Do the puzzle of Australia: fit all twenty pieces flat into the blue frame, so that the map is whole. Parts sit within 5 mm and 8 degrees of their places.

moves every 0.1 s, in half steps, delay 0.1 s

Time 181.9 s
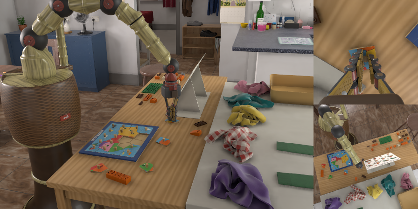C523 R514673620500600500407500463010e443526623

hold
hold
hold
hold
R498476501
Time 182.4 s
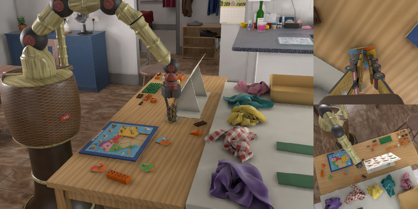C523 R514673620500600500407500463009e443526623

R497454500
R493430493499506498500
R482424481500514500500
R467440464500528500500
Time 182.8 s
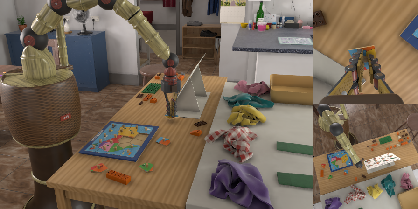C523 R513664619500600500406500466009e440521623

R453466447501540502500
R436488430501548502500
R427494414500554500500
R417496407500556500500
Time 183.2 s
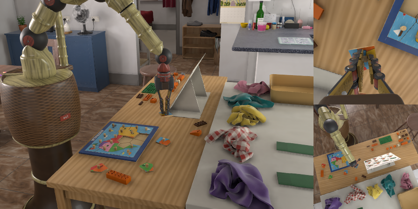C523 R503658608500600500400500494009e434511618

R413500405498556501500
R416506405498554501500
R418516408498554501500
R430522422498550501500
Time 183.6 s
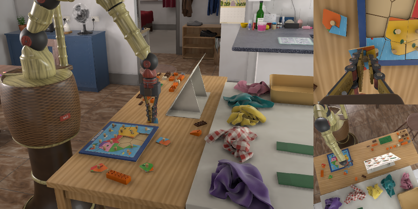C523 R487659588501600501406501533009e426506606

R443524437498546501500
R462518456498534501500
R474514474498522501500
R488504489
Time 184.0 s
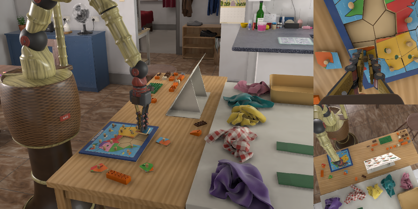C523 R476664576500600500419500559009e423507598

hold
hold
hold
R496508501
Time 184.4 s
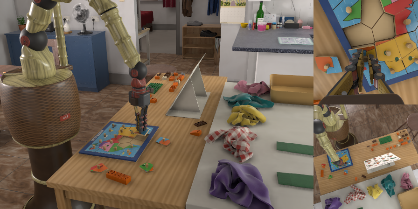C523 R476665576500600500420500561009e423507597

R494518502
R495520503
R498514501
R498512501
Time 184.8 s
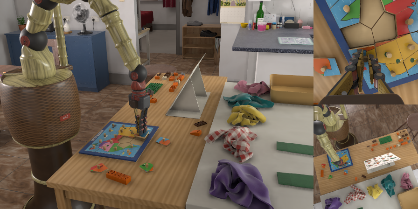C523 R475668576500600500420500561009e424510596

R496512501
R498508501
R500504503
R500502503
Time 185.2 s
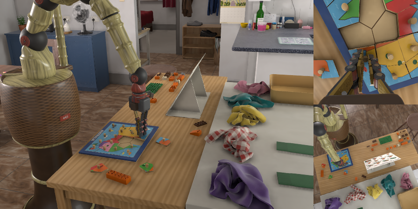C523 R475671576500600500420500561009e425512596

hold
hold
R497498500
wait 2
R497496500500500500516
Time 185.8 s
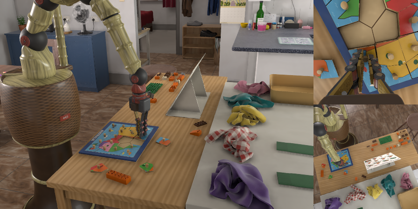C523 R476672576500600500420500560009e426512596

hold
hold
hold
hold
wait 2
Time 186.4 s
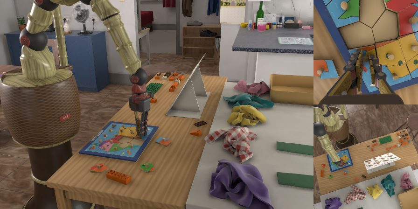C523 R476672576500600500420500560017e426512596

hold
hold
hold
R498478501
R497458500
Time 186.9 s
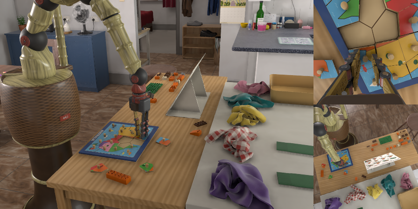C523 R475672576500600500420500560025e426512596

R493438490
R483434480
R473446458500496500500
R459470438500494500500
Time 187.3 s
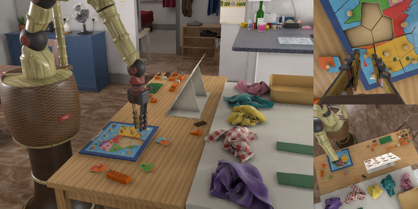C523 R474660574500600500420500560025e421505597

R445490414500494500500
R434496400500494500500
R427496390501492502500
R426496388500492500500
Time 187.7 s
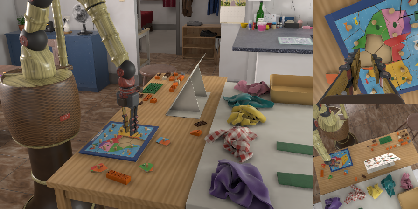C523 R463659556501600500417500556025e414502588

R425498386498492501500
R423500388498492501500
R426506388498492501500
R430512393498492501500
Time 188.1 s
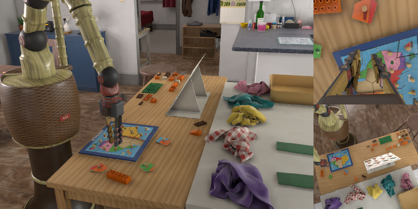C523 R448659533501600501414500552025e405503574

R437518407498492501500
R450518425498492501500
R467514450
R481510469
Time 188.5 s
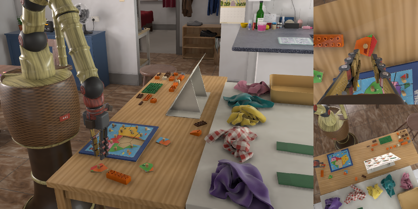C523 R436663515500600501412500547025e399507563

R491504487496498501500
hold
hold
R500496503500500500500
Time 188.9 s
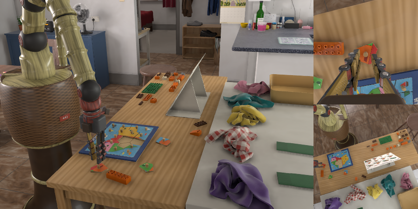C523 R435664512500600500411500546025e398509560

hold
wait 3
R500496503
hold
R500498503
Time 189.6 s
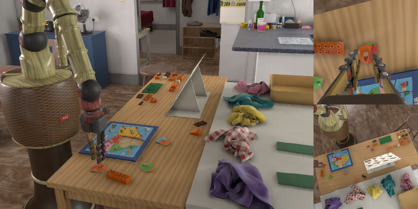C523 R435664512500600500411500546025e398509560

R500498503
hold
hold
R500514503
R498532504
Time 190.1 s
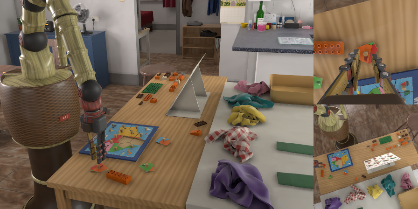C523 R435664512500600500411500546025e398509560

R498542504
R498536501500500500475
R498524501
hold
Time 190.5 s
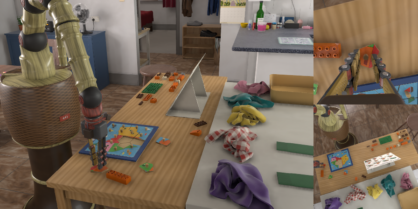C523 R435671512500600500411500546025e400514558

R500500503
hold
hold
hold
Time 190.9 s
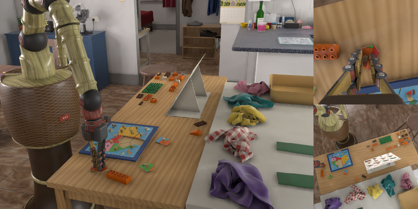C523 R435673513500600500411500546012e401516557

R498476501
R500452503
R502428510499498498500
R506426525500494500500
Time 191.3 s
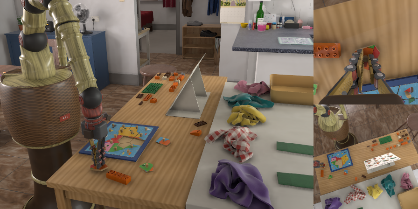C523 R435669513500600500411500546010e399512559

R517442545500488500500
R524468566501484502500
R534488593501482502500
R541496611501480502500
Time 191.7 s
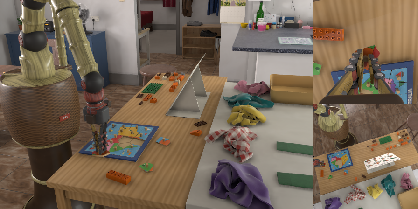C523 R438658521500600499408501539010e399503567

R546498621502478499500
R546500624502478499500
R545508623502478499500
R541518618502478499500
